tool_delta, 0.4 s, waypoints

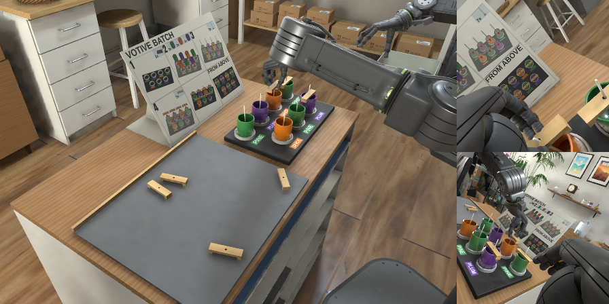R 480 475 1150, -34 90 -28, -94 -34 5, 81, tips 13 -10 103, 18 89 104, 3 90 105, -11 90 102, -24 88 86. L 151 552 1057, 0 100 0, 82 0 -57, 14, tips 12 -25 104, 19 -52 105, 5 -52 105, -9 -36 47, -18 -35 43. Base. Camera 662, 0 62 79, 100 -1 0

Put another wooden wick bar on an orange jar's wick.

Ri500500500 L500500522500500500486t500493498i499504499m500504499r500500500l500500500 B500500500
